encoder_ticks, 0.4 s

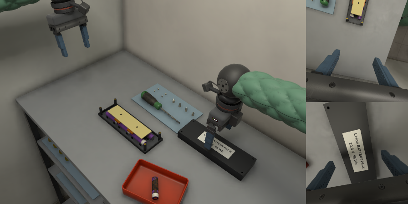R joints 70 56 -89 95 77 -76 -14, 786 -381 75, 0 0 -100, 82 -57 0, 104. L joints 76 26 -76 70 87 -91 -84, 944 109 229, -12 -16 -98, -81 58 0, 74. Torso joints 842. Base. Camera 208 -237 698, 74 8 -67, 14 -99 4
2850,2681,1036,3133,2923,1184,1892,104,2918,2348,1185,2845,3040,1007,1096,74,842,0,0,2048

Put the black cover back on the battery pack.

2845,2680,1035,3131,2919,1189,1892,104,2918,2349,1185,2846,3039,1007,1098,74,842,0,0,2048
